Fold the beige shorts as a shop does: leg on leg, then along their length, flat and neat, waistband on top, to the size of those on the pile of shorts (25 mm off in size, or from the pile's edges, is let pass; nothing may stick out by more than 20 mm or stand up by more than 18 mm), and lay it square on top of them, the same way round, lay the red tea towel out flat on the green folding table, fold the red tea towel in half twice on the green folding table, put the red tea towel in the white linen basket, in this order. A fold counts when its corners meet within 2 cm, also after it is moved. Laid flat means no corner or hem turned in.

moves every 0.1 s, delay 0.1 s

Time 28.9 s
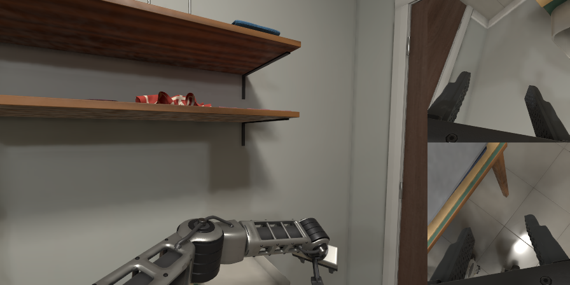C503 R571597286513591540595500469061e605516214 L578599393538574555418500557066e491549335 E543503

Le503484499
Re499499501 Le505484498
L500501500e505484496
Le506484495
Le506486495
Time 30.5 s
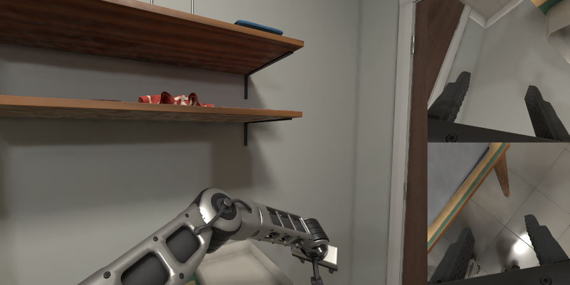C503 R571597286513591540595501469061e605515213 L578599393539574555418500558066e497534331 E543503

L499500501 B501500536
R499500501 B501500544
L498500500 B501500551
B502500558
L499500501 B502500564
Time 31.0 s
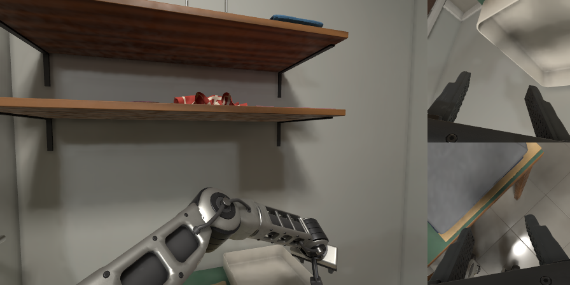C503 R571597286513591540595500469061e604515211 L577600393538574555418500558066e499534331 E543503

B502500569
B502500573
B502500577
L499500500 B502500580
B503501581
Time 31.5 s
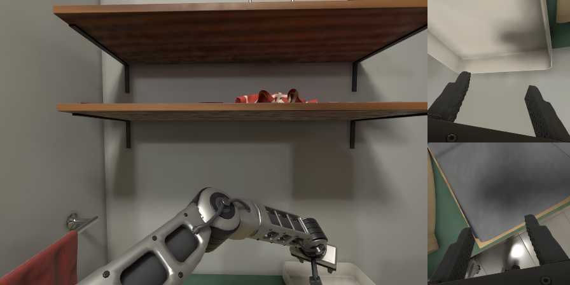C503 R571597286513591540595500469061e604515210 L577600393539574555418500558066e499534331 E543503

B503501581
B502500581
B502500579
B502500576
B502500573
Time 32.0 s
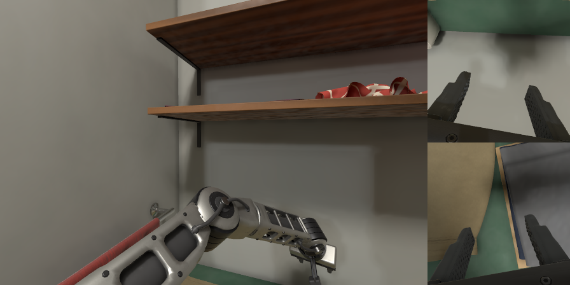C503 R571597286513591540595500469061e604515211 L577599394539574555418500558066e499534331 E543503

L501500500 B502500568
B502500563
B502500557
B501500550
B501500541
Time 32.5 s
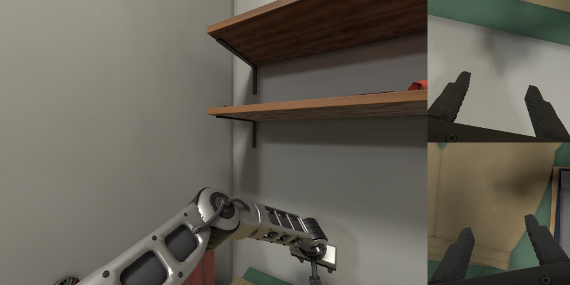C503 R571597286513591540595500469061e604515212 L577599393539574555418500558066e498534331 E543503

L501500499 B501500533
B501500525
B501500517
R501500499 L501499499
hold
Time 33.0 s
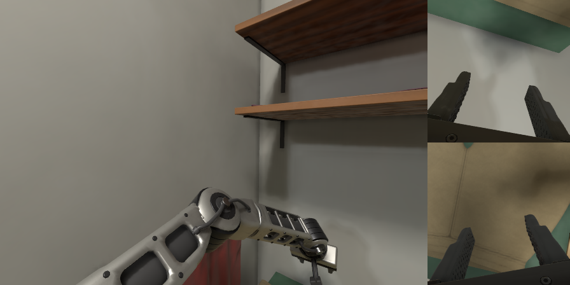C503 R571597286513591540595500469061e605515214 L578600393539574555418500558066e497534331 E543503

hold
hold
hold
E496505
E479525
E452556
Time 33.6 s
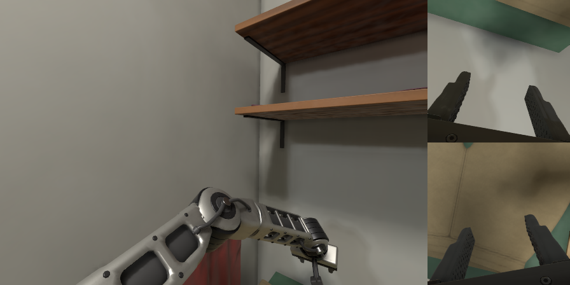C503 R571597286513591540595500469061e605515214 L577599393538574555418500557066e496534331 E543503

E422590
E399616
E388629
E391626
E408607
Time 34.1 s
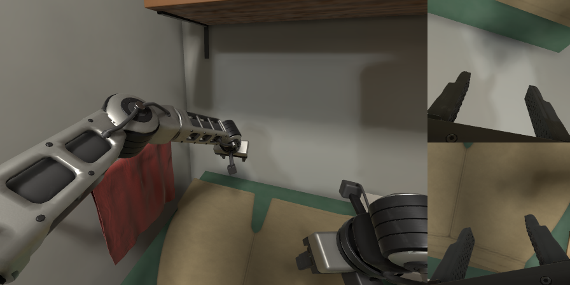C530 R542587312496591542600500509061e602505258 L506589413514574566402500521066e456524324 E520530

E436574
hold
hold
hold
hold
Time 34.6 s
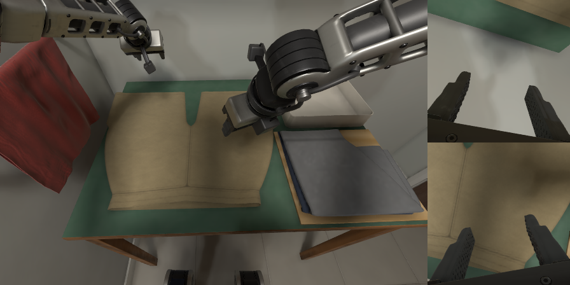C552 R512579327482591538591500541061e586498296 L445582410491574567401500487066e427517309 E500552

hold
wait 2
R491501498500499500500 L496503500500499500500
R481501496 L492506499500498500500
R475502495500498500500 L488509499500497500500e493508499
R472503494501497500500 L488509499500496499500e490513499
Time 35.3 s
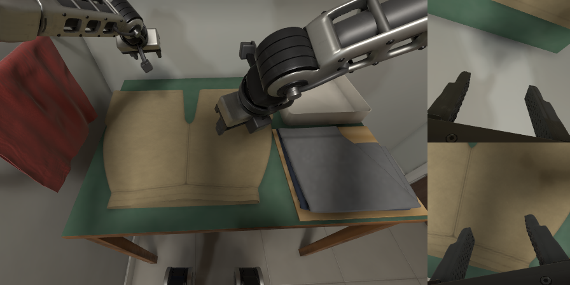C552 R508579326482591538590500543061e582498298 L442583410490574567401499485066e426517309 E500553

R469504493 L486510499499496500500e492513499
R467505492500498501500 L485511498499495500500e494511499
R465507492500497501500 L484512498500495500500e493512499
R464509491501496500500 L483513498500495500500
R462510490501496500500 L481513497500495500500
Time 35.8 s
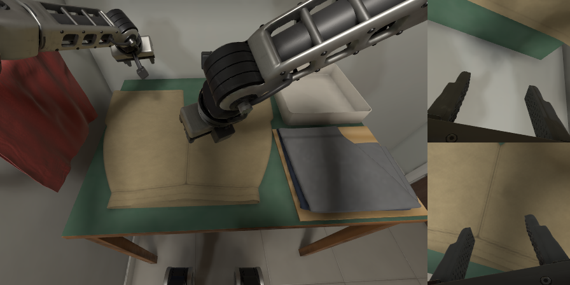C553 R491582322479590538588500547061e566499304 L435589409485575565403500477066e422524308 E500553

R462511489501496501500 L482515496499494500500
R462513489501496501500 L482515496499494499500
R461514489501496501500 L482515497499494499500e495514497
R462515488500496500500 L480515496500494500500
R463516488500496500500 L481516496499495500500
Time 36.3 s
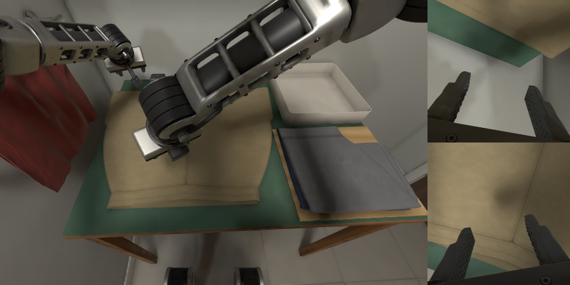C552 R470589317476589538585500553061e546506307 L425596407479576562406500467066e419529308 E500553

R465516489501496501500 L483515496499496500500
R469516489501496501500 L484514495499496500500
R481510493501498501500 L489508497500497500500
hold
hold
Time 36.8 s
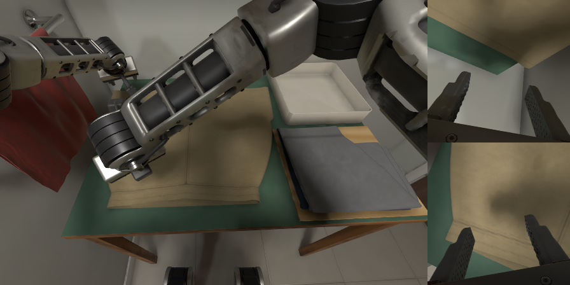C553 R453596311474589537581500558061e530513306 L416603405474576559409500459066e418534307 E500553

hold
hold
hold
R494503497500499500500e496507500 L497501499500498500500
R487506494501498501500e492517500 L494503498499497500500
R482509492501497501500e492523500 L492505497499496500500
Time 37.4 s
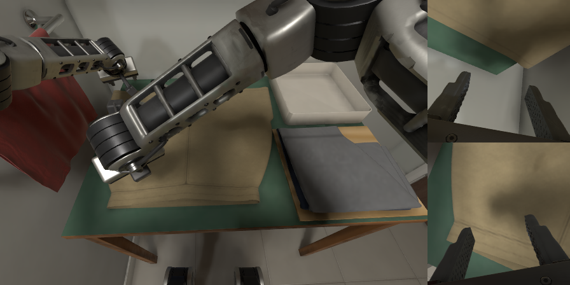C552 R452597311473589537581500559061e529515306 L415604405473576559409500458066e418534307 E500553

R481511491501496501500e491526499 L491506497499495499500
R480514491502496501500e488528497 L490508497499494499500
R480516491502496501500e489529495 L489510497499494500500
R482518492501496501500e489530494 L489512498499496500500
R484519493501497501500e491529493 L489512499500497500500
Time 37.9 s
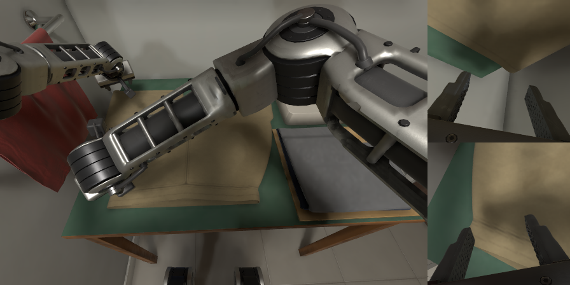C553 R442604306469587538577500564061e523529304 L410608403468578555414500450066e420537307 E500553

R487520495501498501500e494529493 L490514498
R490520496e494528492 L492513499
R493519497500500500500e497526492 L493512500
R495516498e499523493 L495511500
R497509499e500514496 L497506500
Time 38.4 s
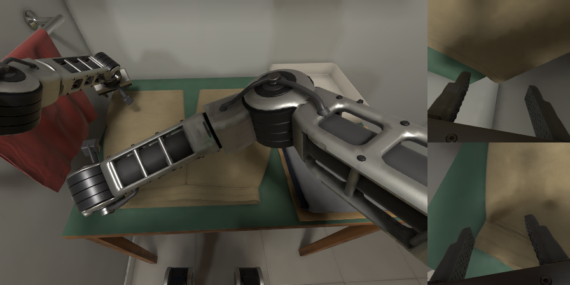C553 R435615303467587537575500566061e520545300 L405615403467578554415500448066e423544307 E500553

Re499506498 L499502500
hold
hold
R500502500 L500503500
R500504500 L500505500
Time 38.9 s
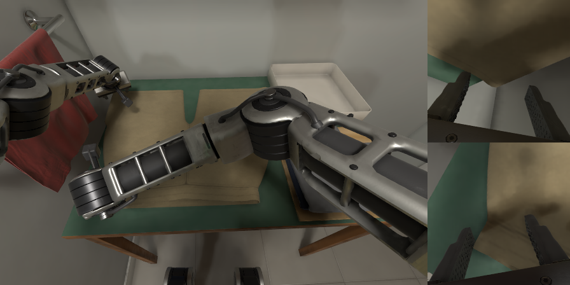C552 R434617303467587537575500566061e520548299 L404616403467578554415500448066e424546307 E500553

R500503500
hold
hold
L500500500
R500501500
R500502500 L500501500
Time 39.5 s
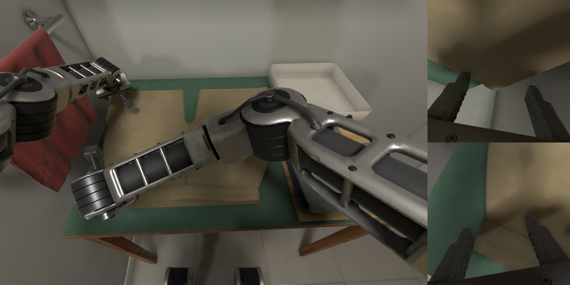C553 R434618303467587537575500566061e519549299 L404618403467578554415500448066e425547306 E500553

R500503500 L500502500
L500502500
L500501500
hold
hold
R500501500 L500501500
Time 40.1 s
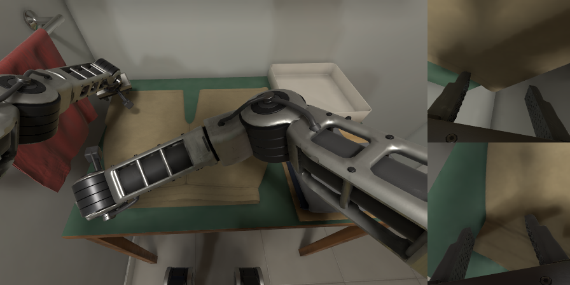C552 R434619303467587537575500566061e519549299 L404618403467578554415500448066e426548306 E500553

R500502500 L500502500
L500502500
hold
hold
hold
R500501500 L500501500
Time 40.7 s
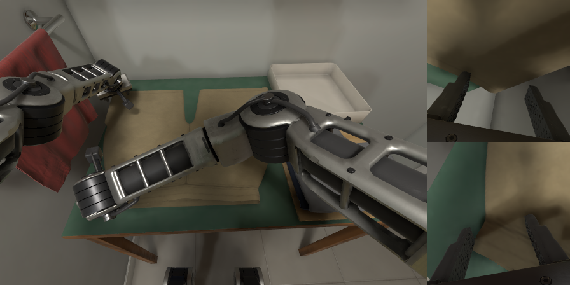C552 R434619303467587537575500566061e519550299 L404619403467578554415500448066e427549306 E500553

R500502500 L500502500
Re501505499
hold
hold
hold
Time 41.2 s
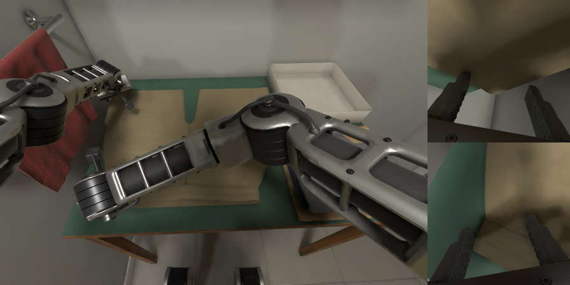C553 R434619303467587537575500566061e520551298 L404619403467578554415500448066e428550306 E500553

R500501500 L500501500
R500502500 L500502500
hold
hold
hold
R500501500 L500501500e507504500
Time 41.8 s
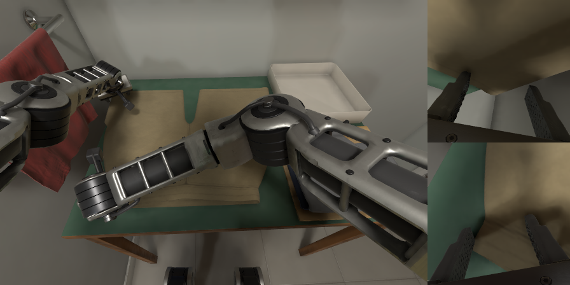C552 R434620303467587537575500566061e520551298 L404620403467578554415500448066e429550306 E500553

R500502500 L500502500e511507499
Le508505499
hold
hold
hold
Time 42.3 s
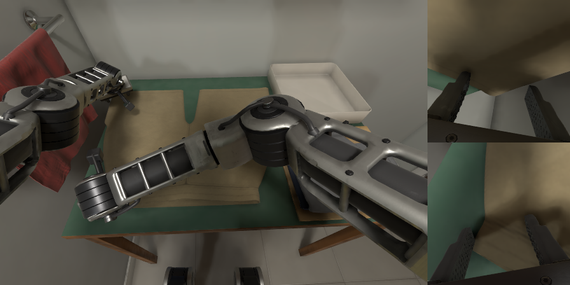C552 R434620303467587537575500566061e519551298 L404620403467578554415500448066e432552306 E500553

hold
R500502500 L500502499e495498500
L499503498e491496500
Le493497500
R500503500
hold
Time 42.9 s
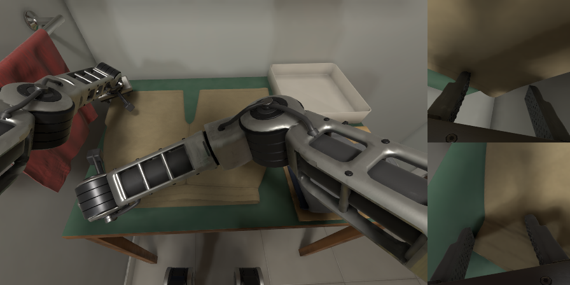C552 R434621303467586538575500566061e519551298 L404621403467577554415500448066e429551306 E500553

hold
R501502501499500500494 L500502499499500500493
hold
R501502501
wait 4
R501502501500500500494 L500502499499500500494
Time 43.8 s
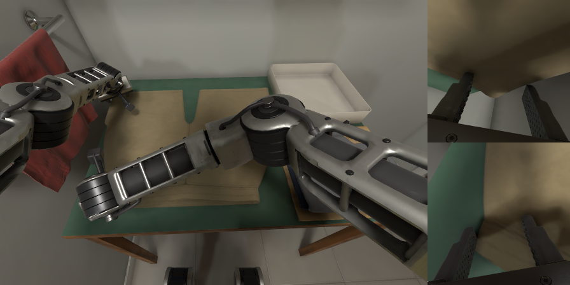C552 R434620304467587537575500567055e520551298 L404620402467577554415500447059e429551306 E500553

R502502502500500500490 L501502499499500500490
R502502502 L502502498
R502502502499500500494 L502502498500500500492
R503502502 L502502499
R503502502500500500495 L503502499499500500494
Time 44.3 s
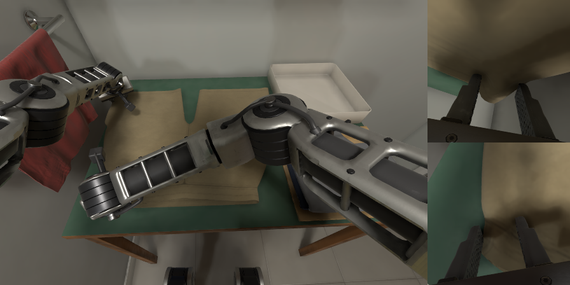C552 R435620304466586537575500567040e520551299 L405620402467577554415501447042e427550306 E500553

R503502503 L504502499
R502502503500501499495 L504503500499500500493
R503502503 L504503500
R503502502 L504503499
hold
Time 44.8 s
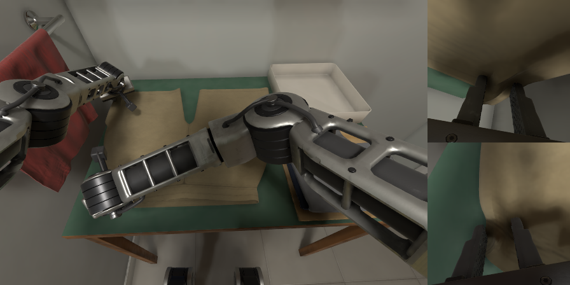C552 R436620305467586538575500566030e521551299 L406620402466578553415500447029e429550307 E500553

hold
hold
R502502502499500500494 L504503500500501499496
R503502503499500500490 L504503500500501499490
R503502503500500499500 L504503499
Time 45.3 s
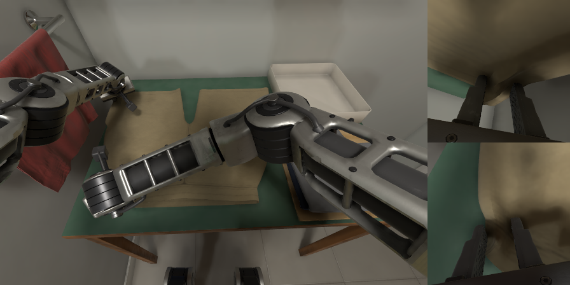C552 R436620305466586537575500567028e522551299 L406620402467577554415500447027e428549307 E500553

R502503502500500499494 L504503499499500500495
hold
R502502501 L503503499
L503503499500500499500
R502503501500500499493 L502503499500500499493
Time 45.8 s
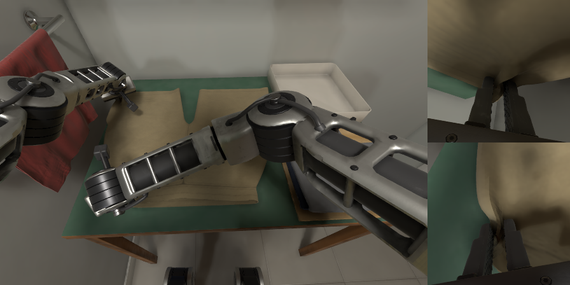C552 R437620306466586537575500567015e522551300 L407620402466577554415499447014e427549307 E500553

R502503501500500499493 L502503499499500499493
R501503501 L501503500499500499495
hold
hold
hold
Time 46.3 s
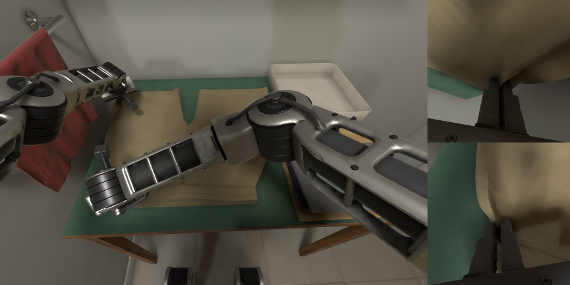C552 R437620306467587537574500567007e522551300 L407620402467578554415500447002e427549307 E500553

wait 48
R502499500 L502497499
R502495500 L503491498
R502490499500500500495 L503485498
R502487498 L505482497499500499500
R502486497499501500500 L506480497499501499500
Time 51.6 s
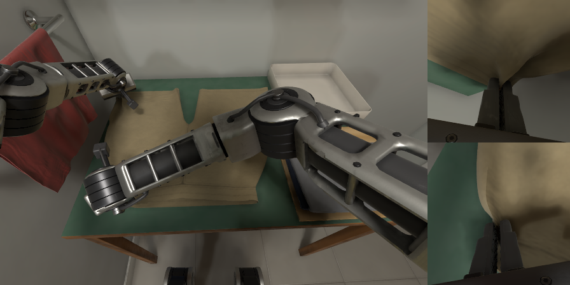C553 R438618306467587538575499567004e523549300 L409617401467578553415500447002e422543307 E500553

R503485496 L507478497499502500500
R503484495498502501500 L508477497500503500500
R503483495498502501500 L509477497500504500500
R503484496498502501500e505497503 L509478497500504500500
R503485496498502501500 L510478498500503500500
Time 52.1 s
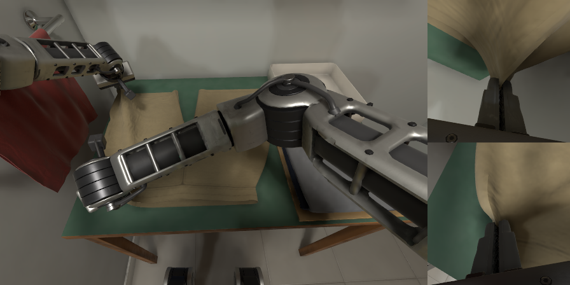C553 R439610304467587536576502565003e525545303 L413605399470579554413500451002e415531306 E500553

R503486496498502501500 L510480498500503500500
R503487496498502500500 L510482498500503500500
R502489496498502500500 L508486498
R502491497 L507489498500502500500
L505493499
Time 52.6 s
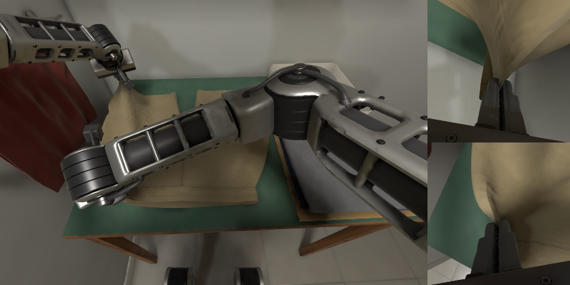C552 R441602302468588535579504562003e527543304 L418595398472579555410500456002e412523305 E500553

hold
R500500500
hold
hold
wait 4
R500496499498501501500 L502495500
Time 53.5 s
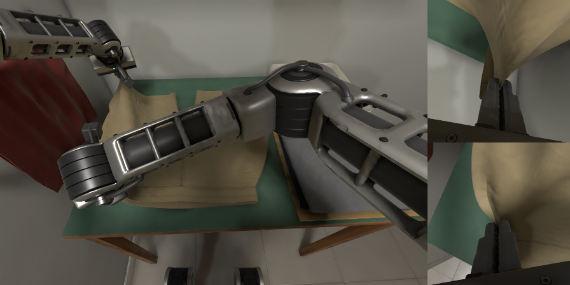C553 R441601301468588535579505561003e527542304 L419593398473579556410500457002e411522305 E500553

R501492498497502501500 L504490499500501499500
R502490497497502501500 L505486498499501499500
R502489497497502501500 L505485498499501500500
R502487497497502502500 L508484499499502500500
R502487497497503502500 L509482498
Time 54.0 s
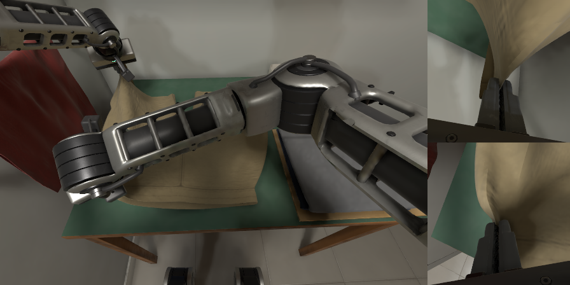C553 R442597300467589531581509558003e528541305 L422587397474579555409500458002e411519304 E500553

R502487497496503502500 L509481498500502499500
R503487497496503502500 L510480498499502499500
R503487497495504502500 L511480498499502500500
R503487496495504502500 L513479497499502500500
R503487497495503503500 L513478497499502500500
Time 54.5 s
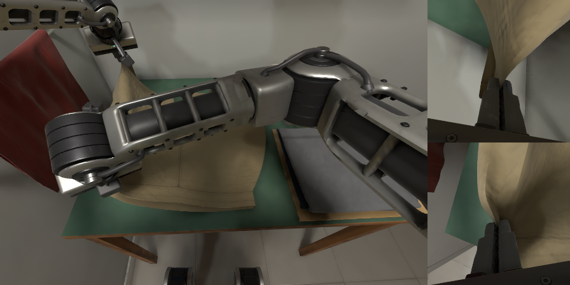C553 R444590299466590527584516552003e531539306 L427577396477580555408500461002e410514303 E500553

R503488498496503503500 L512478498500503500500
R503488498496503503500 L513479498500504500500
R503488497495503503500 L513479498500504499500
R503489497495503503500 L514480498500504500500
R503491497496503503500 L514481498500504500500
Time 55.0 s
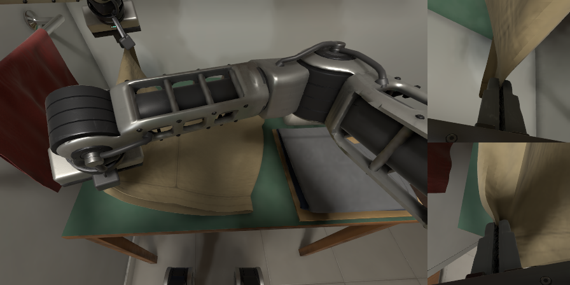C553 R446583298462590521585525546003e535538307 L434565395481581556406500467002e411508302 E500553

R503492498496503503500e507505501 L513482498500504500500
R503493499496502502500 L512483499500504500500
R503493499496502502500 L511486499500504500500
R503494499497502502500 L511487499500503500500
R502495498497502502500 L510488499500503500500
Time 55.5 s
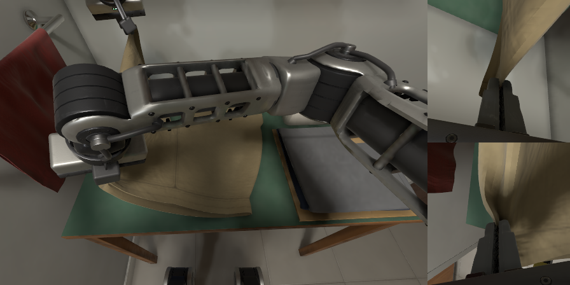C553 R447579297459590517586532540003e538539308 L441556394485581557403500474002e412504301 E500553

R502497499 L508490499
R501498499498501501500
L501498500
R500500499500500500500
hold
